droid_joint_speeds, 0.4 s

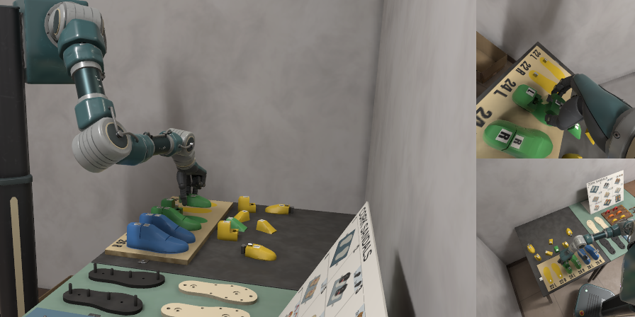R joints -7 42 -27 114 38 -49 -12, 381 -136 79, 3 -3 -100, 71 71 0, 45, tips 15 15 124, 24 74 125, 6 77 125, -10 43 56, -22 42 51. Torso joints 813. Base. Camera -244 -1389 511, 53 82 -21, 85 -53 4

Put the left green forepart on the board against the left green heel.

[-0.05, -0.02, -0.02, -0.03, -0.05, 0.07, -0.01, 0.69, 0.000, 0.000, 0.000, 0.000, 0.000, 0.000, 0.000, 0.000, 0.000, 0.000, 0.000, 0.000, 0.000, 0.000, 0.000, 0.000, 0.000, 0.000, 0.000]
